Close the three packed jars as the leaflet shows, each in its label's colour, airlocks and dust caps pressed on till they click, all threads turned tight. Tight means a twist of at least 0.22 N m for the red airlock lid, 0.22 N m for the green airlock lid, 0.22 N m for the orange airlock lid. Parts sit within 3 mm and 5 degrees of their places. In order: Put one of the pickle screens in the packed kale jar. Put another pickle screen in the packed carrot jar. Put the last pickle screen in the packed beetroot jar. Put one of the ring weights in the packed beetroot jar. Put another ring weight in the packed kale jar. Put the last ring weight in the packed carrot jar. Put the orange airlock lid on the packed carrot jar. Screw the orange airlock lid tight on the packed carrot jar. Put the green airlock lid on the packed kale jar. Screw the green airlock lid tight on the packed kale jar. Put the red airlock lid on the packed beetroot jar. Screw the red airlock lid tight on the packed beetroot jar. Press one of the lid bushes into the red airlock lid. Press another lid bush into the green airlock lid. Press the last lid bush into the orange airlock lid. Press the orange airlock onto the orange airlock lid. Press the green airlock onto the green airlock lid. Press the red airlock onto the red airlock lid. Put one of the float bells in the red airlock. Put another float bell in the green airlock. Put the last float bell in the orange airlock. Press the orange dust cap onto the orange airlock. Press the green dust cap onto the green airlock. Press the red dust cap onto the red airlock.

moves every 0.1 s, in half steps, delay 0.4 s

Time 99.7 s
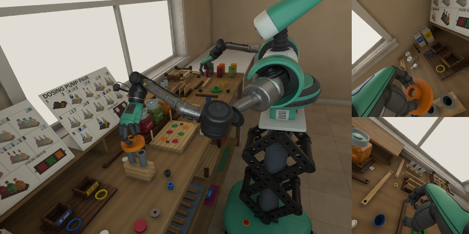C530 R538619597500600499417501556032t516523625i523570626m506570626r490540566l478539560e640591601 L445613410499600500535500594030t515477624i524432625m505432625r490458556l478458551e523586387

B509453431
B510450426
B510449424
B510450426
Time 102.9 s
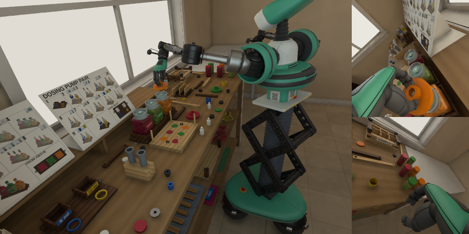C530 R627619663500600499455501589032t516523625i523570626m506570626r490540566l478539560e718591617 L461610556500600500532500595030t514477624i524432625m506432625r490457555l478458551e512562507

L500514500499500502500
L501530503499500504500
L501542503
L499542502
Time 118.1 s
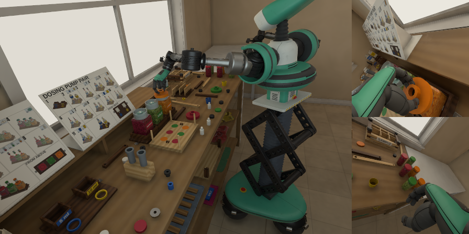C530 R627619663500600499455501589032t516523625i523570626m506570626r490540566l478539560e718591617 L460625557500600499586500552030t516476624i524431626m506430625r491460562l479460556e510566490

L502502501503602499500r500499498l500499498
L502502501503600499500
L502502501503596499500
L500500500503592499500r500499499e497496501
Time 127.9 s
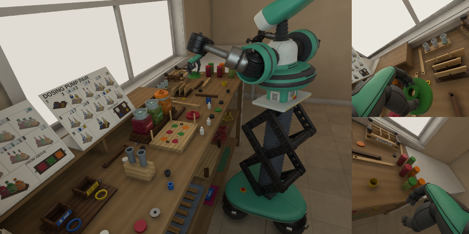C530 R627619663500600499455500589032t516523625i523570626m506570626r490540566l478539560e718591617 L517615609500600501600500495030t515477624i524432625m506432625r490458556l478458551e521553526

hold
B498503498
B494509496
B489515493
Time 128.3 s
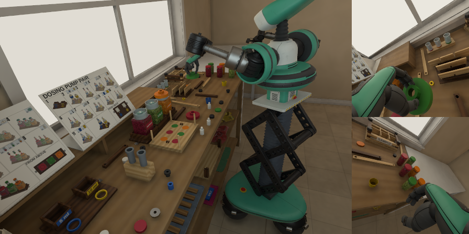C530 R627619663500600499455501589032t516523625i523570626m506570626r490540566l478539560e718591617 L515615607500600500600500495030t515477624i524432625m506432625r490458556l478458551e519553524

L499498491 B485521491
B481527489
B477532487
B474536484
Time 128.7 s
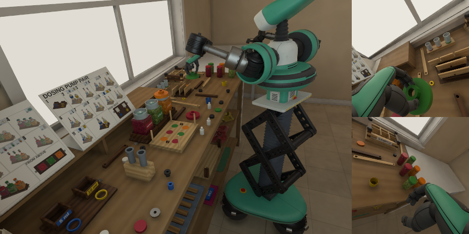C530 R627620662500600499456501590032t516523625i523570626m506570626r490540566l478539560e718591615 L515615606500600500600500494030t515477624i524432625m506432625r490458556l478458551e519553522

B472539483
B470542482
B469544481
B468546480
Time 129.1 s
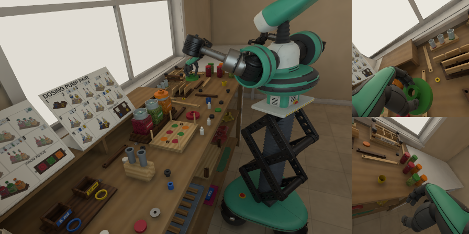C530 R627619647500600499459501591032t516523625i523570626m506570626r490540566l478539560e716591599 L513615596500600500600500491030t515477624i524432625m506432625r490458556l478458551e515553513

B468545481
B469544481
B471542482
B473539483
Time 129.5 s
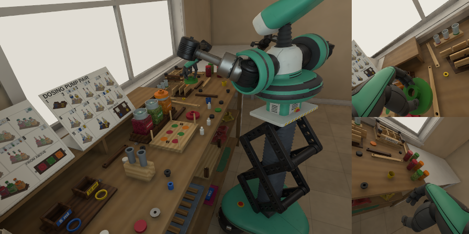C530 R627619626500600499464501593032t516523625i523570626m506570626r490540566l478539560e714591575 L510615581500600500599500486030t515477624i524432625m506432625r490458556l478458551e508553500

B475534485
B478530487
B482525490
B486519492
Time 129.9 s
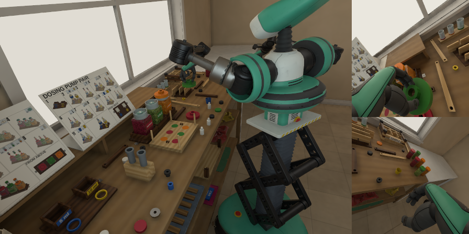C530 R625619605500600500469500595032t516523625i523570626m506570626r490540566l478539560e709591549 L506615567500600500598500480030t515477624i524432625m506432625r490458556l478458551e499553485

B491513494
B495507497
hold
hold
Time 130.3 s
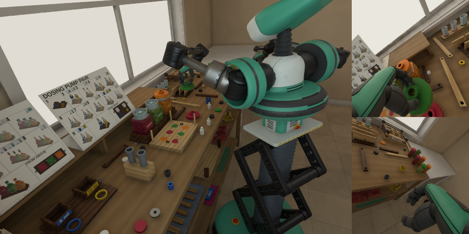C530 R623619590500600500472500596032t516523625i523570626m506570626r490540566l478539560e705591528 L503615556500600500597500477030t515477624i524432625m506432625r490458556l478458551e492553474

hold
hold
hold
L478498489500490500500t500478494i498511497m501511496r500499500
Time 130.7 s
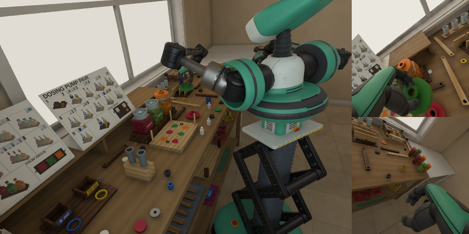C530 R623619589500600500473500596032t516523625i523570626m506570626r490540566l478539560e704591526 L502615555500600500597500476030t515477624i524432625m506432625r490458556l478458551e491553472

L459496478500478500500
L436494469500462500500
L426492463500450500500
L424492463500442500500e496502494
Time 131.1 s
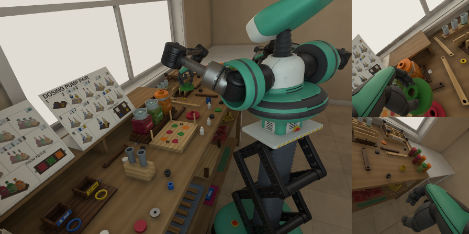C530 R623619589500600499473500596032t516523625i523570626m506570626r490540566l478539560e704591526 L502615555500600500597500477030t515477624i524432625m506432625r490458556l478458551e491553472

L429492465500438500500
L433492468499438502500
L435494468499440502500
L435494468497440501500
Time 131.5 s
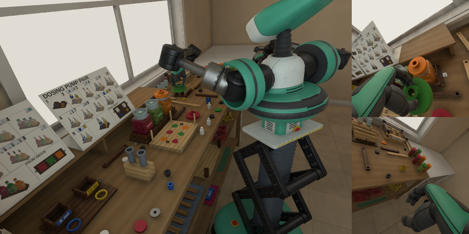C530 R623619589500600499473501596032t516523625i523570626m506570626r490540566l478539560e704591526 L489614548500600500600500506030t514477624i523432625m507432626r490457556l478458550e489554469

L433492468500438500500t503478494i499510497e503506509
L427492466500438500500
L424492463499442502500
L424494461497452501500
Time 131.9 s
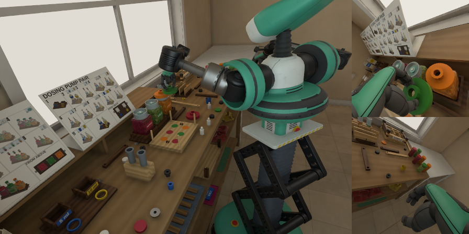C530 R623619589500600499473500596032t516523625i523570626m506570626r490540566l478539560e704591526 L475613541500600500587500549030t514477624i523432625m507432626r490457556l478458550e488556469

L428492464500464500500t502481495i499508497m499510496
L438494470500480500500t502485497i499507498m499508497
L453496476
L475498488
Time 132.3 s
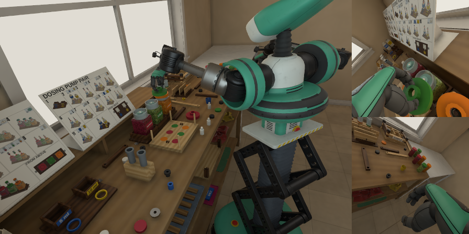C530 R623619589500600499473501596032t516523625i523570626m506570626r490540566l478539560e704591526 L459611534500600500559500581030t515477624i523432625m507432626r490457556l478458550e488558471

hold
L500498500
hold
L500502500
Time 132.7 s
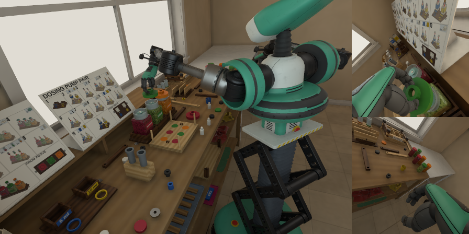C530 R623619589500600499473501596032t516523625i523570626m506570626r490540566l478539560e704591526 L447611528501600500548500588031t516478624i523432625m507432625r490457556l478458550e487560471

L502514501501500498500
L501530503501500496500
L503538505e502508507
L503540505e500512506
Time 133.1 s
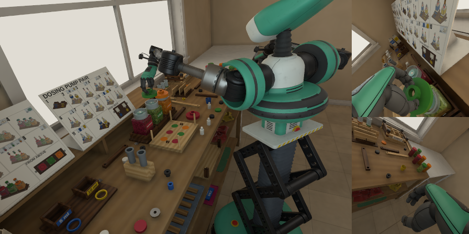C530 R623619589500600499473501596032t516523625i523570626m506570626r490540566l478539560e704591526 L447610528500600500548500588031t516478624i523432625m507432625r490457556l478458550e487560470

L503532503t501483496m500509497e499512504
L502524501t501482496i499508498
L500516500
L500512500
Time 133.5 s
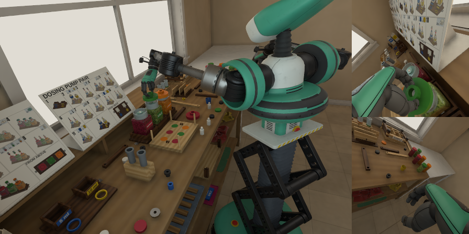C530 R623619589500600499473501596032t516523625i523570626m506570626r490540566l478539560e704591526 L448617529502600500548499588031t516478624i523432625m507432625r490457556l478458550e487562471

L500510500
L500510500
hold
L500502500
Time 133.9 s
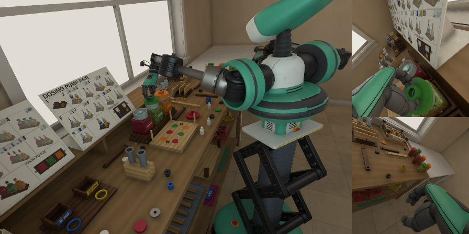C530 R623619589500600499473501596032t516523625i523570626m506570626r490540566l478539560e704591526 L448622529502600500548499588031t516478624i523432625m507432625r490457556l478458550e487564471

Lt501480495i499509498m499511496
hold
L500500500500504500500t502478494i498510498m499512496
L500500500500522500500
L500502500500544500500
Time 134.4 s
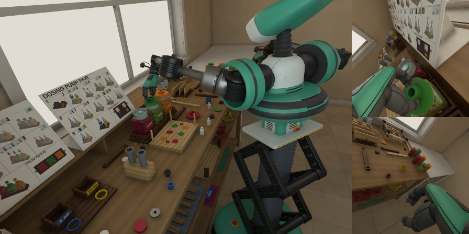C530 R623619589500600499473500596032t516523625i523570626m506570626r490540566l478539560e704591526 L448623529502600500548499588031t516477624i524432625m507432625r490457556l478458550e487565472

L500502500501572498500t501478494i499511497e473482441
L500502500501592498500
L500504500501604498500e468486410
L502504501501606498500
L502504501501606498500
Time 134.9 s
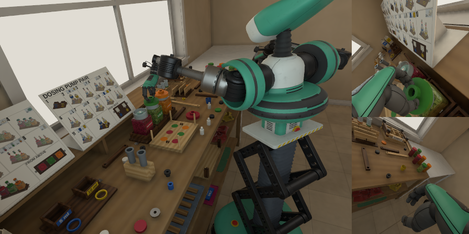C530 R623619589500600499473501596032t516523625i523570626m506570626r490540566l478539560e704591526 L448623529502600500561499579031t516477624i523431625m506432625r490457556l478458550e485564468

L504506501501606498500
L506504502501606498500t499478494m500511496
L506504502503608499500
L506504502503608499500
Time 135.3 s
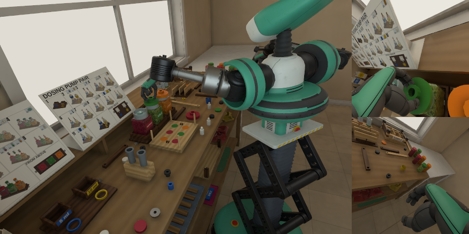C530 R623619589500600499473500596032t516523625i523570626m506570626r490540566l478539560e704590526 L447623529502600499598498520030t517477624i523431625m506432625r490457556l478458550e478561450

L506504500501606498500
L504504501501600498500
L504504501501596496500
L502502501501592496500
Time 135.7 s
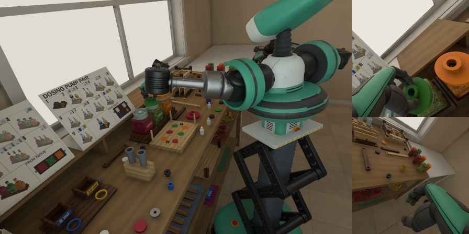C530 R623619589500600499473501596032t516523625i523570626m506570626r490540566l478539560e704591526 L447623529500600497585498447030t515477624i523431625m506431625r490457556l478458550e475567432

L502502501501592496500
L502502501501594498500t504478494e497500549
L502502501501600498500
L502502501501596498500
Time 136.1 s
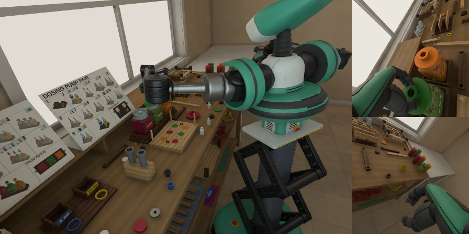C530 R623619589500600499473500596032t516523625i523570626m506570626r490540566l478539560e704591526 L448624529498600497528498404030t513477624i523432625m506431625r490457556l478458550e475571425

L504500501501578498500
L504500501501552498500
L504500501501526498500
hold
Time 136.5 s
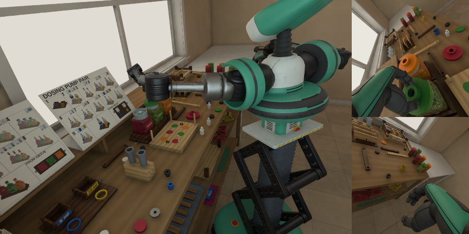C530 R623619589500600500473500596032t516523625i523570626m506570626r490540566l478539560e704590526 L448624529497600499461498408030t515477624i523432625m507432625r490457556l478458550e475572435

hold
Lt500481495i499507498m500508497
L502498501t500493499i500503500m500503499
L498496499497498497500t500501500i500499500m500499500
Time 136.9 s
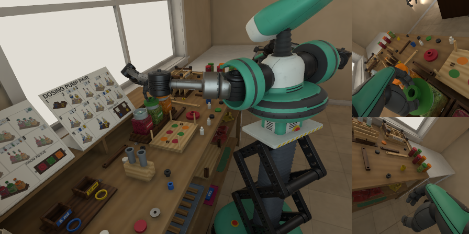C530 R623619589500600499473501596032t516523625i523570626m506570626r490540566l478539560e704590526 L448624529498600501428499431031t516478624i523433625m506433625r490457556l478458550e476573446

L496494499495496496500t500501500i500499500
L496496499497478497500t500501500i500498500m500498500e496490486
L498498499498456499500t500502500i500498500m500498500
L499500497500426500500t500504500i500495500m500494500r500500501l500500501
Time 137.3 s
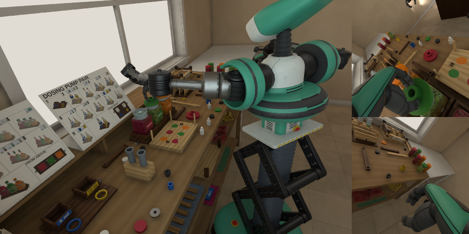C530 R623619589500600499473501596032t516523625i523570626m506570626r490540566l478539560e704590526 L448624529498600501427499431032t516479624i523432625m507432625r490457556l478458550e476573447

L501498498499406502500i500493500m500492500r500500503l500501503
L503498497501402503500t499502500m500494500r500501504l501503504
L504498499501404503500r500502507l500501504e504494436
L502500501501406503500i501499500l500501502
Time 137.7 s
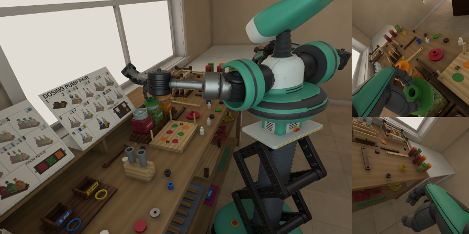C530 R624619589500600499473501596032t516523625i523570626m506570626r490540566l478539560e704591526 L447624529500600498444498417037t516481625i523429625m507429625r490457556l478458550e475572444

L501500503501408503500r500500503l500500502
L502502501499406502500r500500502
L500500500499400502500r500500502l501500502
L499500502499394502500
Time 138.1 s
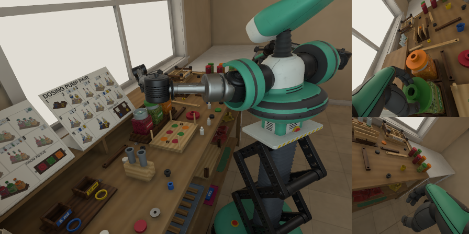C530 R623619589500600499473500596032t516523625i523570626m506570626r490540566l478539560e704591526 L447623529500600498511498401046t515484625i523423625m507423625r490459562l478460555e475572427

L497500501497392503500l501500502
L497498501497392503500
L498498499497392503500l500500502
L500500500497392503500e518478600
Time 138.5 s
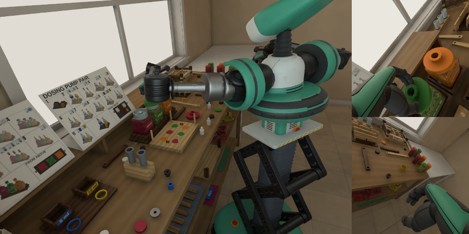C530 R623619589500600499473501596032t516523625i523570626m506570626r490540566l478539560e704591526 L448624529501600499578499437046t515484625i524423625m507423625r490459565l478461557e475569428

L500500500497392503500
L500498500497392503500e533490607
L500498500496392501500
L502496501497402501500
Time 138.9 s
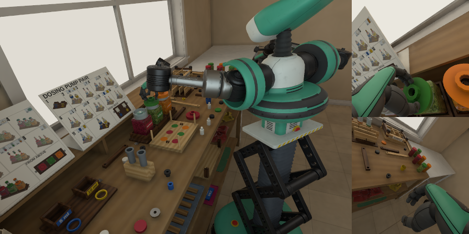C530 R623619589500600499473501596032t516523625i523570626m506570626r490540566l478539560e704591526 L448623529501600500600499500046t515484625i524423625m507423625r490459566l479461559e476566441

L504498501498424499500e534512570
L503500499498450499500
L501498498498476499500
hold
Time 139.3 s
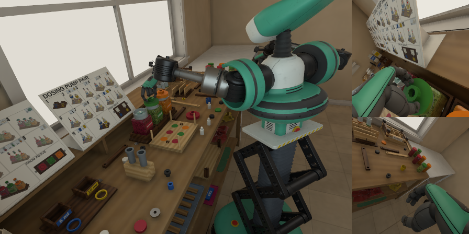C530 R623619589500600499473500596032t516523625i523570626m506570626r490540566l478539560e704591526 L447623529500600500572500569046t515484625i524423625m507423625r490459566l478461559e482564462

hold
hold
L500502500502500501500t500495500i500505500m500505500
L500502500504500501500
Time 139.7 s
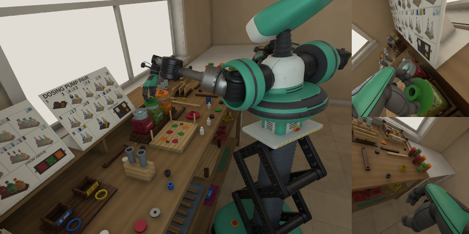C530 R623619589500600499473501596032t516523625i523570626m506570626r490540566l478539560e704591526 L448623529500600499547501588046t515484625i524423625m507423625r490459566l478461559e487567472

L501502498t500495500i500505500m500505500
Lt500495500i500504500m500505500
Lt500495500i500504500m500505500
L500500500i500504500m500506500
Lt500495499i499502500m500503499
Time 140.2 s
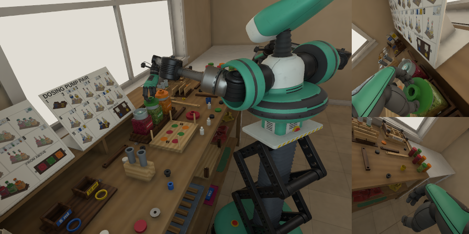C530 R623619589500600499473501596032t516523625i523570626m506570626r490540566l478539560e704591526 L448624529500600500548500588038t515480625i524427625m507427625r490459566l478461559e486567472

L502502501500504500500t501484496i499506499m499507497r500500498l501500498
L502502501500522500500t502474492i498511497m499512495r500500497
L500502500500544500500t502472490i498513496m499514494l501500497
L499502497500572500500t502472491i498515496m500515495r500500497
L499502497500594500500r500500497l500500498e467482420
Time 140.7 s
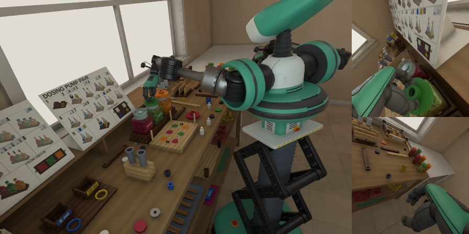C530 R623619589500600499473501596032t516523625i523570626m506570626r490540566l478539560e704591526 L448624529500600500548500588032t515478625i524430625m507430626r490459566l478461559e486567471

L499502497501604498500t501473491l500500498
L501504498501606498500t501472491r500500497l500500498
L500504500501606498500
L502504501500606500500r500499497l500499498e483516402
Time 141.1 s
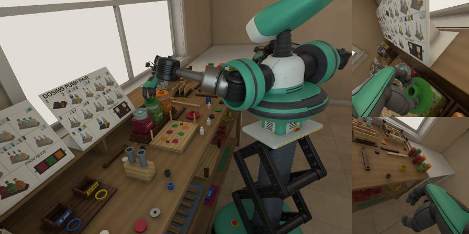C530 R624619589500600499473501596032t516523625i523570626m506570626r490540566l478539560e704591526 L448624529500600500572500570029t516475624i523430625m505431625r490459563l479461557e483565464

L502504501501606498500
L502504501501606498500
L502504501503604499500r500499498l500499498
L502504501503602499500
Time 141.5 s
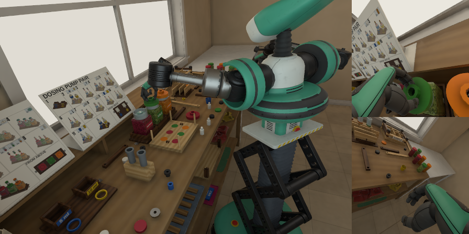C530 R623619589500600499473501596032t516523625i523570626m506570626r490540566l478539560e704591526 L448624529500600500600500492029t516475624i524431625m506431625r490460559l479460554e476566439

L502504501501596498500
L502504501501592498500
Re500502500 L502504501501590498500e498498512
L499502502501588498500
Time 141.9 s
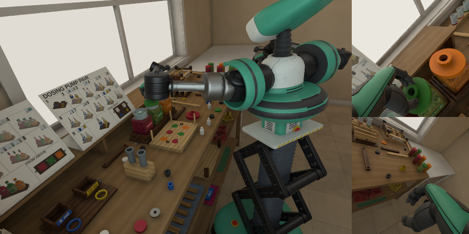C530 R623619589500600499473501596032t516523625i523570626m506570626r490540566l478539560e704591526 L447624529499600500573500432029t515475624i524431625m506431625r490459557l478459552e475570427

L499502502499590497500
L499502502499596497500
L499502502501598498500
L499500502501584498500
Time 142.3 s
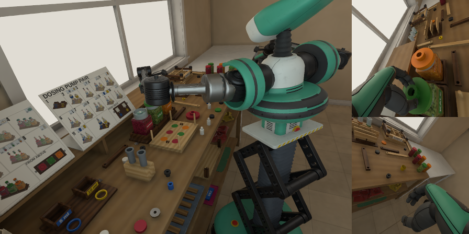C530 R623619589500600499473500596032t516523625i523570626m506570626r490540566l478539560e704591526 L447624529499600500515500401029t514475624i524431625m506431625r490458556l478459551e475572425

L501500503501560498500
L502500501501532498500
Lt500472490r499499500
L502500501498502499500
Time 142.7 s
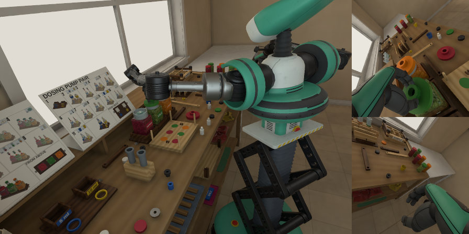C530 R623619589500600499473500596032t516523625i523570626m506570626r490540566l478539560e704591526 L447625529499600500450499413029t515475624i524431625m506431625r490458556l478459551e475573438

hold
Lt500480494i499510497m500510496
L499498502t500494499i500503499m500503499
Lt501500500i500499500m500499500
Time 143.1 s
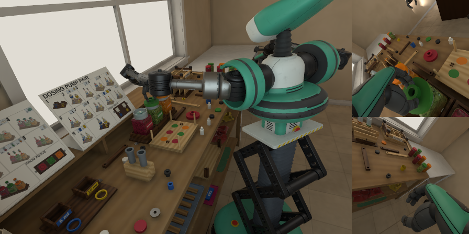C530 R623619589500600499473501596032t516523625i523570626m506570626r490540566l478539560e704591526 L447625529500600501428501431029t516475624i524431625m506432625r490458556l478459551e476574447

L500496500498500499500t500501500i500498500m500498500
L500496500498496499500t500501500i499498500m500498500e499492502
L500498500498476499500t500502500i500497500m500498500e496488473
L501500498498452499500t500506500i500494500m500494500r500501502l500500501
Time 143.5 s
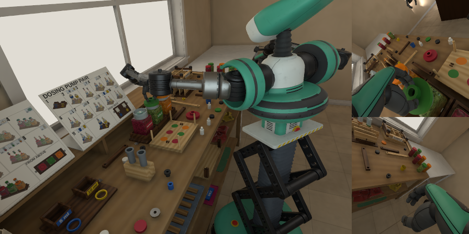C530 R623619589500600499473501596032t516523625i523570626m506570626r490540566l478539560e704591526 L447625529500600500428500431030t515476624i524431625m506432625r489457556l478459551e476574448

L501500496499426502500t500507500i500494500m500494500r501502503l500501503
L501500496499406502500t500504500i500496500r501503504
L503498499502402501500r500501506l501502505
L504500501502406501500l501500503
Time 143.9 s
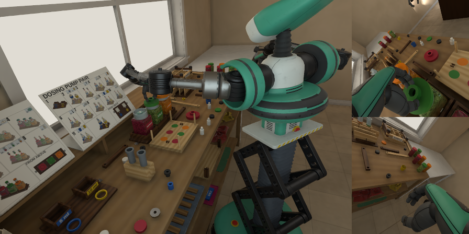C530 R623619589500600499473501596032t516523625i523570626m506570626r490540566l478539560e704591526 L447624529500600499432499426035t516479625i524428625m506429625r489457556l478459551e476572447

L503500503501408503500r500501503l500500503e505494459
L501500503499410502500r500500502l500500502
L502498501499410502500r500500502
L501502498499404502500
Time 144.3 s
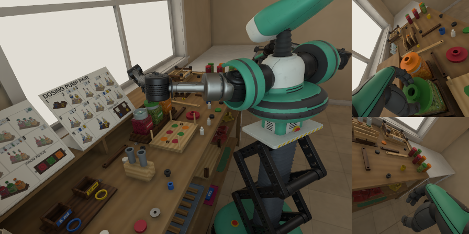C530 R623619589500600499473501596032t516523625i523570626m506570626r490540566l478539560e704591526 L447624529500600498486498401047t515485625i524423625m506423626r490460561l478460554e475572430

L498500499499398502500l501500501
L497500501497396501500r500500501
L497498501497394503500
L498500499497392503500l500501501e510472592
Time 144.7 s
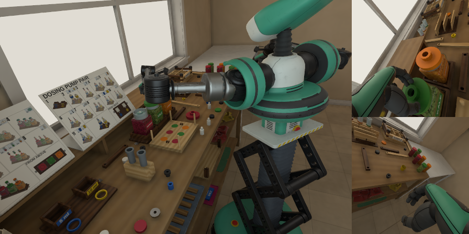C530 R623619589500600499473501596032t516523625i523570626m506570626r490540566l478539560e704590526 L448624529500600499549499413047t515484625i524423625m506423625r490460565l478460558e475571425

L500498500497392503500
L498498499497392503500
L501498498497392501500e529492604
L501500498497392501500
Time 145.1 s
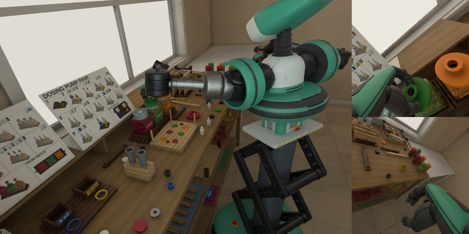C530 R623619589500600499473501596032t516523625i523570626m506570626r490540566l478539560e704590526 L448624529501600500595499468047t515484625i524423625m506423625r490460566l479460559e475568435

L502498501496402501500e539508593
L504498501496422499500
L502498501498446499500
L503500499500472500500
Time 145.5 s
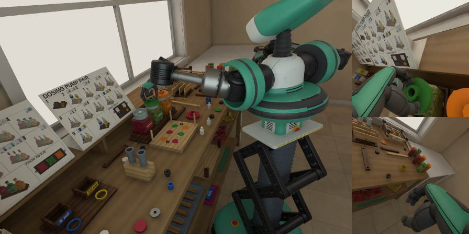C530 R623619589500600500473500596032t516523625i523570626m506570626r490540566l478539560e704591526 L448624529500600501590500543047t515484625i524423625m506423625r490460566l479461560e479564455

L501500498500492500500
hold
hold
hold
